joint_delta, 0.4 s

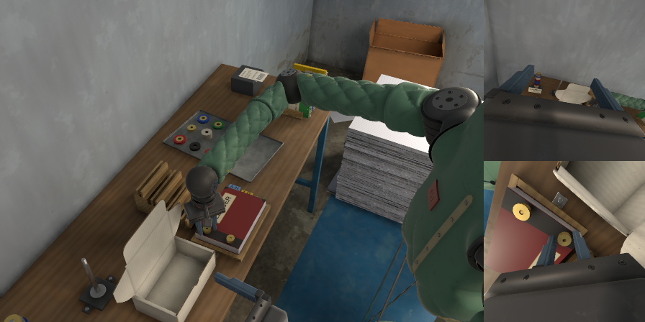R joints 67 45 -81 110 -108 89 -54, 707 -169 65, 0 -1 -100, 88 47 0, 33. L joints 27 29 17 142 -122 78 13, 630 323 507, 88 -48 -7, -47 -88 12, 110. Torso joints 723. Base. Camera 543 626 1116, 5 -72 -69, -100 -6 -1

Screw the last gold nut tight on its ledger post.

R536502455498519476059500 L501501500500500501501500 T499 B500500500
